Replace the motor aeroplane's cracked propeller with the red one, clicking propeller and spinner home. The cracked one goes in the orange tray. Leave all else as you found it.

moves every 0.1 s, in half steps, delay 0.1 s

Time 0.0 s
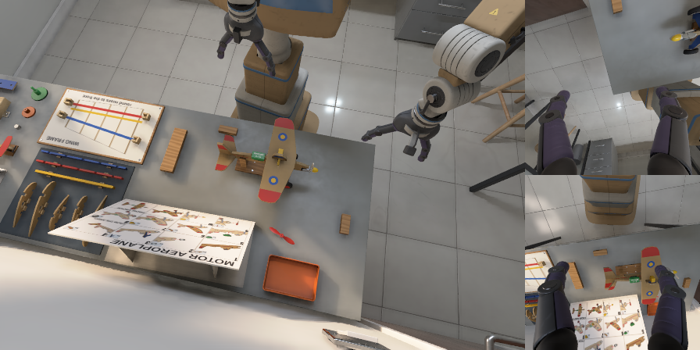C570 R487649382500600500592500461126t500426646i500574647e441567408 L583667329500600500408500539126t500575646i500426647e611567368

R498498503 L498496503
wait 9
B501500496
B504499485
B507497471
B510496457
B513496446
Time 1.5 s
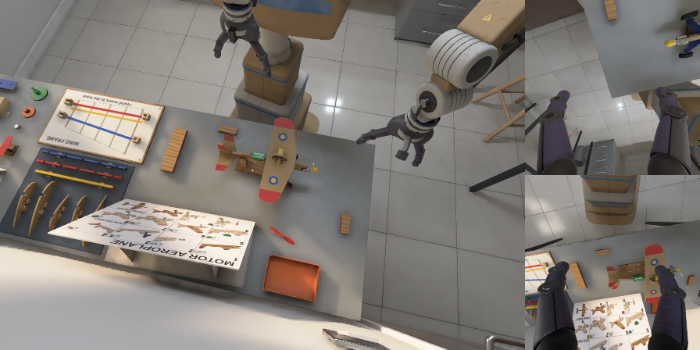C570 R482649382500600500590500456126t500426646i500574647e435567411 L574667324500600500410500544126t500575646i500426647e601567357

B516495436
B518493429
B518493427
L499496504 B518493427
B517494431
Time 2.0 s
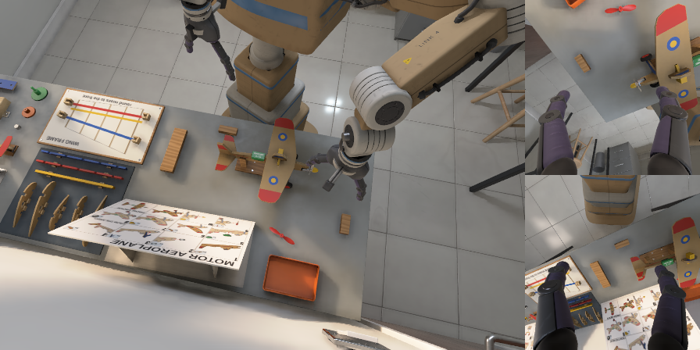C570 R458649384500600500576500435126t500426646i500574647e420567425 L533667304500600500424500565126t500575646i500426647e567567330

B515495438
B513495447
B510496459
B506498474
B503499488
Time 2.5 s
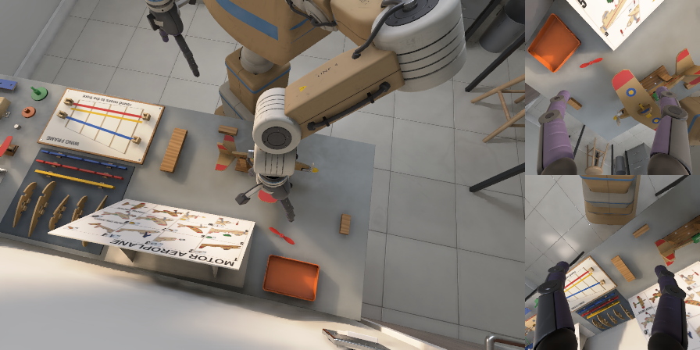C570 R441649390500600500561500421126t500426646i500574647e413567436 L498667297500600500439500579126t500575646i500426647e541567317

hold
hold
hold
R498498503
hold
